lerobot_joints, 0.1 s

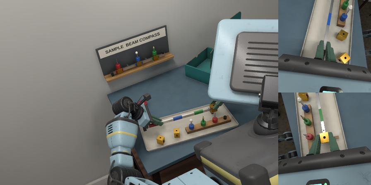R joints 99 47 -65 101 -83 66 -34, 554 -140 67, 12 62 -78, 99 -17 1, 24. L joints 89 25 -38 73 -91 94 -64, 600 122 56, -11 -68 -73, -99 17 -1, 7. Torso joints 336. Base. Camera -177 389 898, 76 -20 -62, -38 -91 -17
{"right_j1.pos": 98.8, "right_j2.pos": 47.2, "right_j3.pos": -65.1, "right_j4.pos": 100.6, "right_j5.pos": -83.4, "right_j6.pos": 66.5, "right_j7.pos": -34.2, "right_grip.pos": 22, "left_j1.pos": 88.8, "left_j2.pos": 24.5, "left_j3.pos": -38.0, "left_j4.pos": 73.1, "left_j5.pos": -91.1, "left_j6.pos": 94.0, "left_j7.pos": -64.3, "left_grip.pos": 6, "t1.pos": 335.6, "forward.pos": 0.0, "left.pos": 0.0, "turn_left.pos": 0.0}

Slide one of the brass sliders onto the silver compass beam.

{"right_j1.pos": 99.0, "right_j2.pos": 46.4, "right_j3.pos": -65.3, "right_j4.pos": 100.4, "right_j5.pos": -83.9, "right_j6.pos": 66.3, "right_j7.pos": -33.5, "right_grip.pos": 0, "left_j1.pos": 88.8, "left_j2.pos": 24.5, "left_j3.pos": -37.9, "left_j4.pos": 73.1, "left_j5.pos": -91.0, "left_j6.pos": 94.0, "left_j7.pos": -64.3, "left_grip.pos": 0, "t1.pos": 335.7, "forward.pos": 0.1, "left.pos": -0.1, "turn_left.pos": 0.0}
